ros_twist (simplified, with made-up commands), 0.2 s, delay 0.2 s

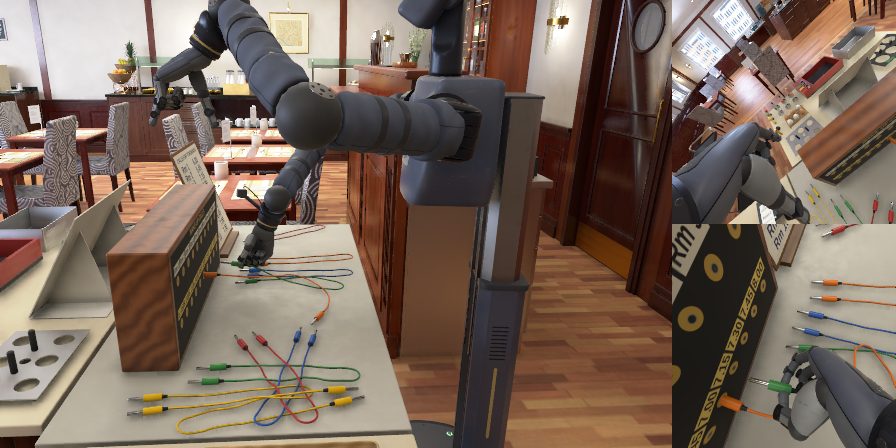R 558 -99 84, 43 61 -66, 9 -76 -65, 1, tips 17 34 106, 20 57 108, 7 45 62, -10 43 56, -22 42 51. L 568 223 521, 0 0 -100, -100 0 0, 72, tips 15 12 123, 16 -105 124, 6 -43 74, -10 -40 66, -22 -39 60. Camera 230 1175 635, 5 -95 -31, -100 -5 1

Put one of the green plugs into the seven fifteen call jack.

right_twist: {linear: {x: 0.002, y: 0.001, z: -0.001}, angular: {x: 0.00, y: 0.00, z: 0.00}}
right_gripper: {position: 0.000}
right_thumb: {thumb_x: 0.005, thumb_y: 0.010, thumb_z: -0.005}
right_index: {index_x: 0.004, index_y: -0.006, index_z: 0.000}
right_middle: {middle_x: 0.000, middle_y: 0.000, middle_z: 0.000}
right_ring: {ring_x: 0.000, ring_y: 0.000, ring_z: 0.000}
right_little: {little_x: 0.000, little_y: 0.000, little_z: 0.000}
left_twist: {linear: {x: 0.000, y: 0.000, z: 0.000}, angular: {x: 0.00, y: 0.00, z: 0.00}}
left_gripper: {position: 0.072}
left_thumb: {thumb_x: 0.000, thumb_y: 0.000, thumb_z: 0.000}
left_index: {index_x: 0.000, index_y: 0.000, index_z: 0.000}
left_middle: {middle_x: 0.000, middle_y: 0.000, middle_z: 0.000}
left_ring: {ring_x: 0.000, ring_y: 0.000, ring_z: 0.000}
left_little: {little_x: 0.000, little_y: 0.000, little_z: 0.000}
